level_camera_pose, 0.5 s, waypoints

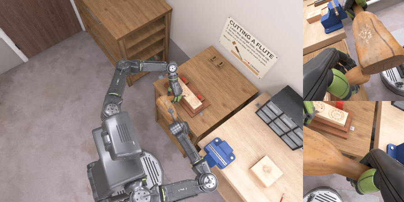R 127 1300 406, -33 94 5, 88 29 37, 0, tips 13 46 119, 20 41 122, 5 34 117, -11 44 118, -27 49 109. L 94 1311 616, -29 94 -20, -60 -1 80, 31, tips 7 -23 123, 22 -67 125, 5 -70 125, -13 -69 122, -28 -67 109. Base. Camera 2278, -2 91 42, 100 2 0
R532825352467594505588529537000t500500500i500500500m500500500r500500500l500500500 L524828404471594480440499580031t500500500i500500500m500500500r500500500l500500500 B500500500

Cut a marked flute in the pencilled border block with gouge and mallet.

R510810335457590503571532563000t509532482i496471477m500501501l501497499 L522827402470593479441499580016t512449474i498526489m500516494r501508498
